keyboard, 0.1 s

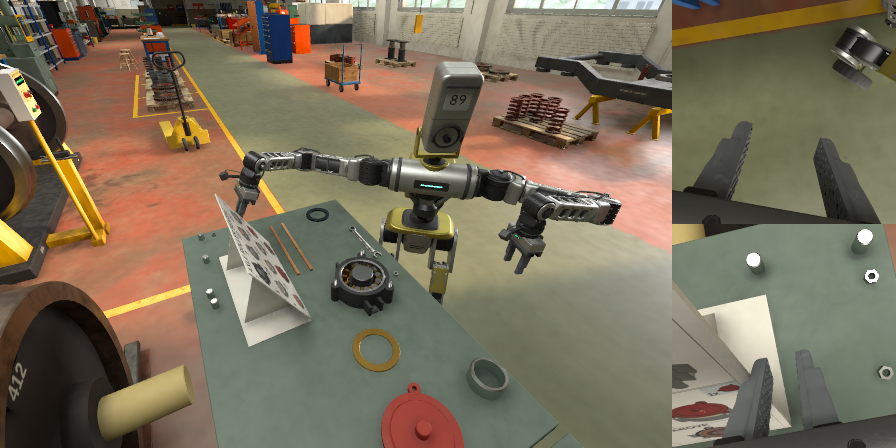R -352 625 942, -37 91 -20, -48 0 88, 20. L 554 653 716, 1 100 0, -10 0 100, 50. Base. Camera 774, 0 58 82, 100 0 0

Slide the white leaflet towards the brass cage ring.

R> d4 s8
